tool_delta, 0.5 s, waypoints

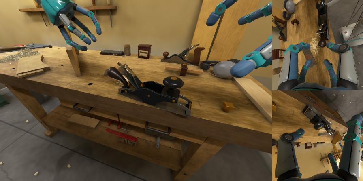R 169 35 188, -42 74 52, -71 -63 32, 92, tips 0 -53 123, 95 0 109, 0 53 123, -95 0 109. L -146 55 353, 64 76 2, 13 -8 -99, 60, tips 0 39 123, 35 0 122, 0 -35 122, -35 0 122. Camera 242, 0 59 81, 100 0 0

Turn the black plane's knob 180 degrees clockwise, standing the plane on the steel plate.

R507515554531514420501t500500500i502500499m500500500r498500499 L491507538513467490510t500503500i507500501m500493501r493500501
